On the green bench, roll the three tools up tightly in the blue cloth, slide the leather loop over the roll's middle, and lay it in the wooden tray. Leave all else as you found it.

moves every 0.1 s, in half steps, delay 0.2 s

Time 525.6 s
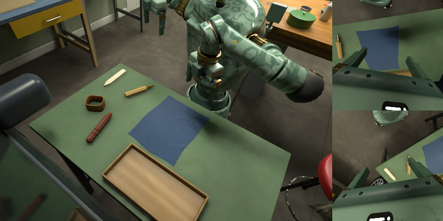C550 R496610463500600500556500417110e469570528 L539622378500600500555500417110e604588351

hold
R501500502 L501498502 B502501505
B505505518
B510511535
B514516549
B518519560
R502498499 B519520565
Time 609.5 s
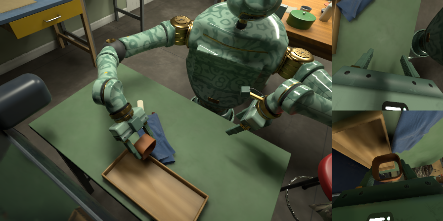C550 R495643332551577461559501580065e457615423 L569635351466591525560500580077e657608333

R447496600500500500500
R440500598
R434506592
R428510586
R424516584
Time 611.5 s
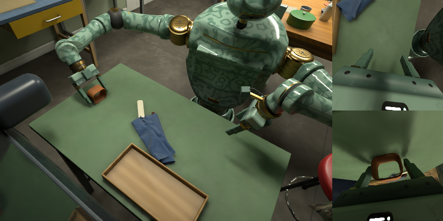C550 R440661402551577461560500580086e451612483 L569635351466591525560500580077e657608333

R497470502 L486504493500502500497
R493442504 L468510485499504498493
R490428507 L461512481499506498500
R494430506498496501496 L462510482499506498495
R512442492487476516500 L465512483499504498500
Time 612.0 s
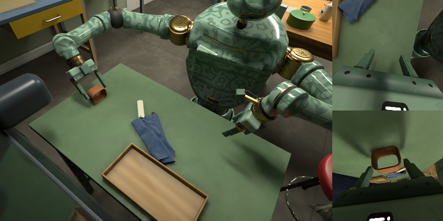C550 R439653402551577461560500580086e451612483 L564637349467591525562500579070e653608332

R531456477474454534493 L463512481497504499496
R541468468470442542500 L463512481497504499500
R543480464470440542496 L463510481497504499496
R547494462472438540500 L463510481499504498500
R547504462474438541496 L463512481499504498495
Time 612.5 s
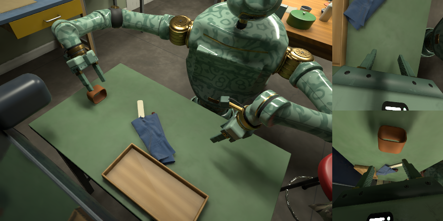C550 R444641398544582464527527593074e451610482 L554640344470592526565500576057e643607330

R547508462476436540500e494498480 L462512482497504499500
R549512462478436539496 L462512482497504499496
R548512463479434538500 L465512483497504499500
R547514462481434537496 L465510483497506499496
R547512462482434538500 L463510481497506499500
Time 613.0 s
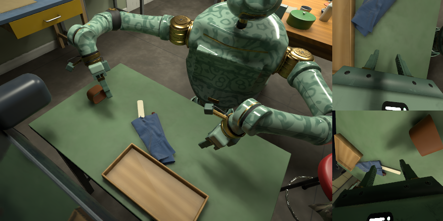C550 R457643388533589467459545580066e449610476 L544643339473593526568500573048e631607330

R547512462484432537496 L463510481497504499495
R547512462486430536500 L463512481497504499500
R547514462489430534496 L462512482499504498496
R548514463492430534500 L462512482499504498500
R548512463492430534496 L463510481497504499495
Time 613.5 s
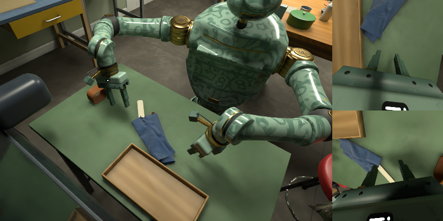C550 R469647377521593471409530530054e448612464 L534647333475593526572500570035e620606331

R548510463493430533500 L465510483497504499500
R544510466497434531500 L466510484497504499500
R527506480499458520500 L479508490
R510502493 L493502497
hold
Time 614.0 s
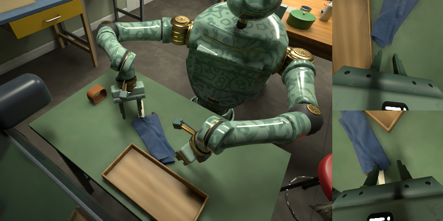C550 R481650368509597476405501469050e449611448 L524650329477594526574500567030e607605335

hold
B500501499
B498508489
B494522472
B490535455
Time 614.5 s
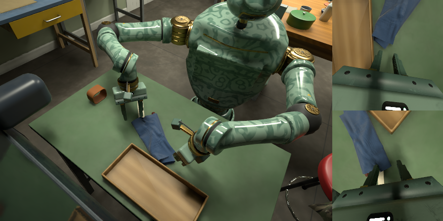C550 R481651367509597476406500467050e449611446 L524650329477594525575500567030e606605336

L506496501 B489543446
B489542447
B491533457
B495519475
hold
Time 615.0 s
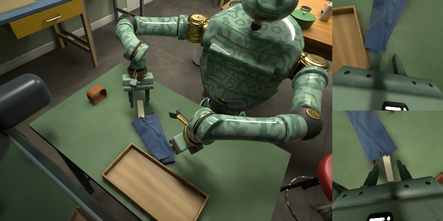C550 R487650383504597475401500483050e466611464 L522650338482594529585500553030e604605331

R497500499
hold
hold
hold
hold
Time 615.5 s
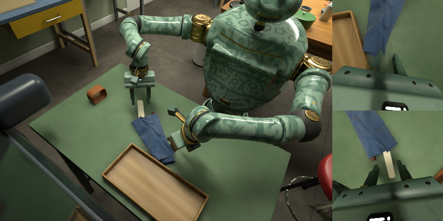C550 R487651386504597475401500486050e471611469 L521650339483594529586500551030e603606330

hold
R501522504 L493516497490494507503
R499542506500498500500 L485532496479490512504
R499546506 L482538498477488513500
R501536504 L483534497479490512500
R502528503 L492530498488494508500
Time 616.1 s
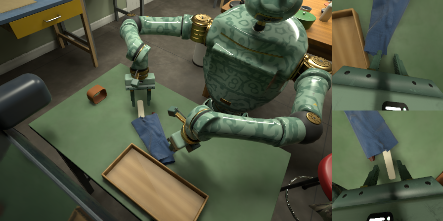C550 R487655386504597475401500485050e471613470 L520653339478595522584507554034e605608329

R501524502 L497526499
R500524500 L500526500
R500522500500500500460 L500522500500500500492
R501514502498500501460 L498512501
R501504502498500501467 L497502499500500500489
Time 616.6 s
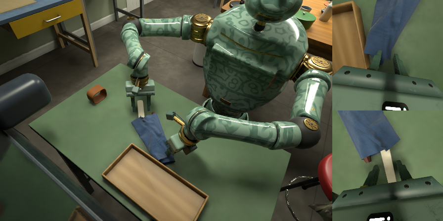C550 R487663386504597475401500485050e471616471 L518662338472595512581517557034e606612328

L500496500
L501494502500500500492
L503494501
L503496501500500500495
L504496502500500500495
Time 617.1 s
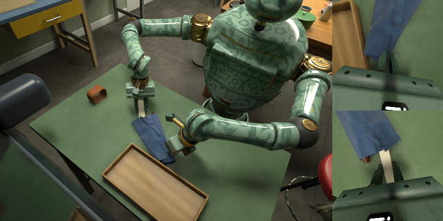C550 R487665386504597475401500485025e472617471 L517663338472595512581517557011e606613328

L502494503
hold
L500496500
L500494500
hold
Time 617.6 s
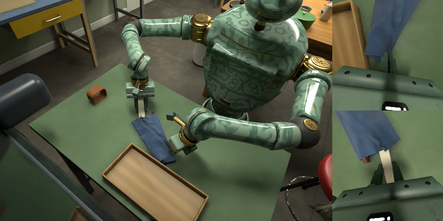C550 R487665386504597474401500485025e472617471 L518662338472595512581517557002e606612328

L501496502
hold
hold
hold
R496498527
R491496552
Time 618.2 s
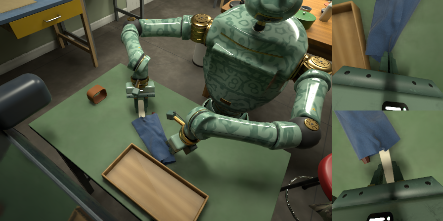C550 R487665386504597474401500485025e472617471 L518661338472595512581517557002e606612328

R489494567
R487490574502498499500
R474482584502490499500
R461476593500480500500
R453478599500474500500
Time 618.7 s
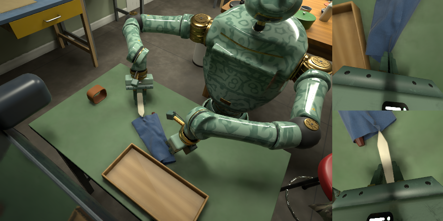C550 R484664399504597474401500485025e473615485 L518661338472595512581517557002e606612328

R452486601502472499500 L500496500
R450496603502472499500 L496486498
R453506599501472502500 L493474497
R465520574501478502500 L492466498
R481530544502488499517 L491466497
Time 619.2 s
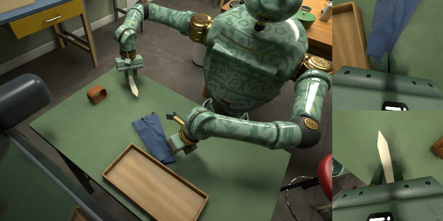C550 R473660425510596476407500463025e483610509 L517660338472595512581517557002e606611328

R491524518 L489468495
R499502503 L489470495
R507458486 L487468494
R514428467498498501500 L486468493
R528440438497498499500 L487470494
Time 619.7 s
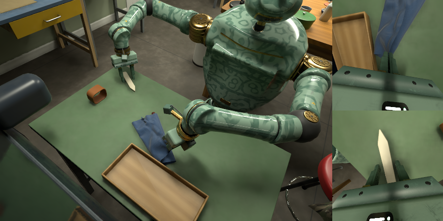C550 R468665436513597477412501453042e487608515 L515652337472595512581517557002e603606330

R541468410496498498500 L487472494
R546484395496498498500 L491482497
R545486394496498498500e457510411 L496492498498500501500
R547486397496496498500
R547486397494496499500
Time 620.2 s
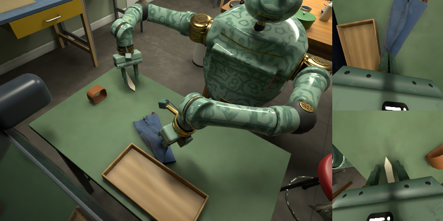C550 R475653418514596475412500452042e479611502 L511645336472595512581517557002e599601334

R547488397493498497500 L501500502
R546486395493498497500 L501500502
R546486395496498498500
R544488404496498498500
R528492441
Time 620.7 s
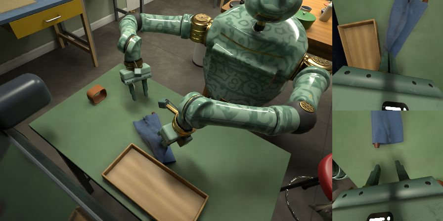C550 R487650390516595472414500450042e472612476 L511645336471595511581518556002e599602334

R510496479
hold
hold
hold
R504498488498502508500 L502486499
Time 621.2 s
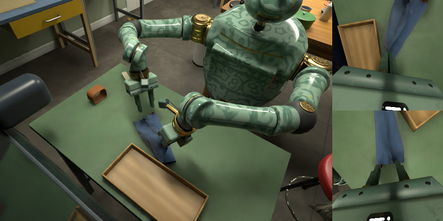C550 R493648377518594471414500449042e471613462 L511645336471595511581518556002e599601334

R506496477498504516500 L501472497
R509496470499504517500 L501464497
R511498469499506517500 L501466497
R509498470498506518500 L501466497
R508496473499504517500 L501468497
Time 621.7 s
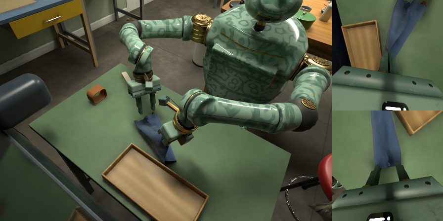C550 R494648372509595470413493450042e472612457 L511640335471595511581518557002e599599334

R506496484499502510500 L502478499
hold
L501498502
hold
hold
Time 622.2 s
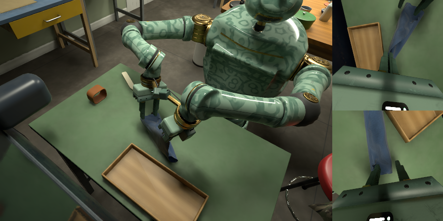C550 R496648367498595469413483453042e473609450 L511634334471595511581518556002e598595336

hold
hold
R516500499487504509500
R531500499473508518500
R539498501468508521500
R539496501467508519497
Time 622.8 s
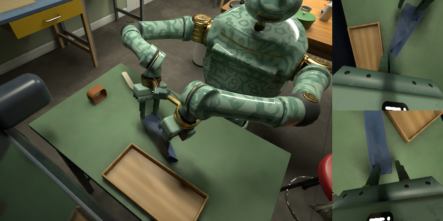C550 R497648366495594466413479455042e473610451 L511634334471595511581518556002e598595335

R539498501467508519500
R533498500467508519500
R526506495474506515500e503506491
R514516488482504512500e501476487
R501524483e501466487
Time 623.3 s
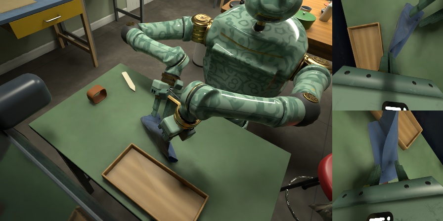C550 R506647366475577441417452472039e473614452 L511634334471595511581518556002e598595335

R491526482497500502497e501480494
R481520486e499496503
R477510491500500500490
R483504497
R494502499500500500490
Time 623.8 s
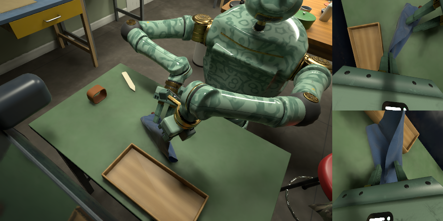C550 R506653362470570435419445479036e473609450 L511634334471595511581518556002e598595336

R501502502500500500490
R506504501500500500492
R509504503500500500492
R511502505500500500494e501490494
R507498503e501486497
